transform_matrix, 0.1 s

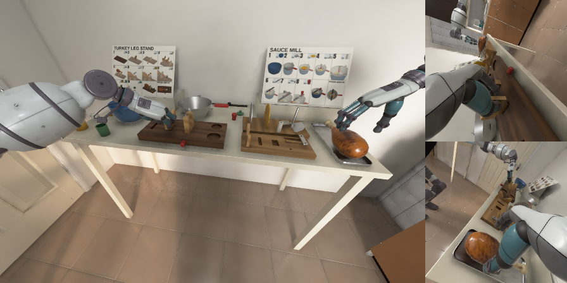R 723 -551 123, 1 0 -100, 16 99 0, 99, tips 22 -2 153, 33 117 154, 9 118 155. L 821 206 88, 62 -14 -78, 19 98 -3, 7, tips 22 -44 153, 34 -71 155, 10 -71 154. Base. Head 0 36. Camera 265 0 394, 80 0 -59, 0 -100 0
right matrix: -0.986 0.164 0.012 0.723 0.164 0.986 0.002 -0.551 -0.011 0.004 -1.000 0.123; gripper: 0.099; thumb: 0.022 -0.002 0.153; index: 0.033 0.117 0.154; middle: 0.009 0.118 0.155
left matrix: -0.764 0.190 0.616 0.821 0.132 0.981 -0.139 0.206 -0.631 -0.025 -0.775 0.088; gripper: 0.007; thumb: 0.022 -0.044 0.153; index: 0.034 -0.071 0.155; middle: 0.010 -0.071 0.154
base: 0.000 0.000 0.000
head: -0.001 0.637

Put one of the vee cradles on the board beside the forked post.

left matrix: -0.764 0.188 0.617 0.821 0.131 0.982 -0.138 0.206 -0.632 -0.024 -0.775 0.086; gripper: 0.000; thumb: 0.023 -0.059 0.149; index: 0.033 -0.064 0.152; middle: 0.009 -0.063 0.151
head: 0.001 0.637
